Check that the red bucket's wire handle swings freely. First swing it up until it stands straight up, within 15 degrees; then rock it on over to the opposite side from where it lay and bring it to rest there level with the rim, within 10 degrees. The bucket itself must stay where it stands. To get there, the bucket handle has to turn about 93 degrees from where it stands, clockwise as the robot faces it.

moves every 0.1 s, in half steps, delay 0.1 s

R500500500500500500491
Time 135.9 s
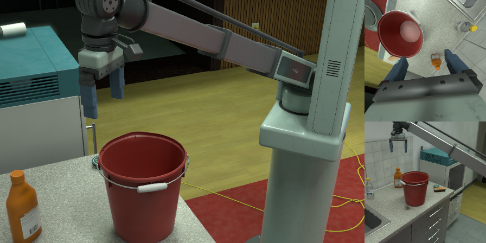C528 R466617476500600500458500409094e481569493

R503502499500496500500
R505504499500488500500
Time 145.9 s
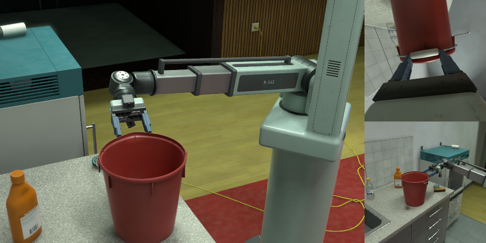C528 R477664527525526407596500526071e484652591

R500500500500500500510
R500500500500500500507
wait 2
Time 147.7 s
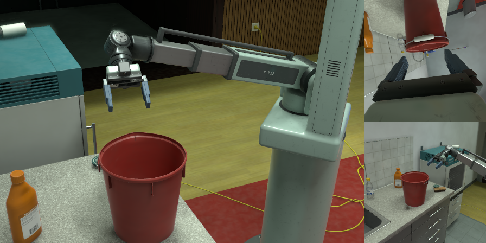C528 R472650543523550416597500526094e482628600

hold
hold
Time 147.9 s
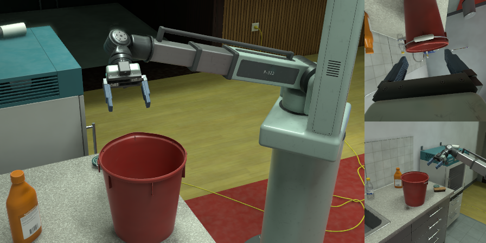C528 R472650543523551417597500526094e482627600

hold
hold
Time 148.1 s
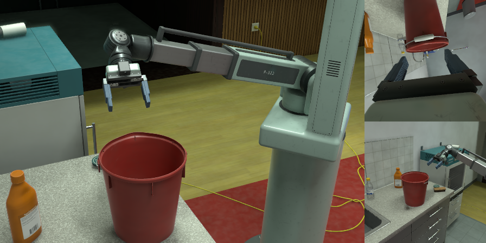C528 R472650543523551417597500526094e481627600

hold
hold
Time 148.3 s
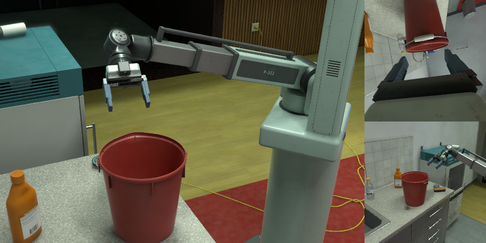C528 R472650543523551417597500526094e481627600

hold
hold
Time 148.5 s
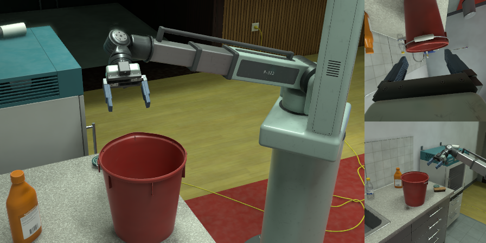C528 R472650543523551417597500526094e481627600

done
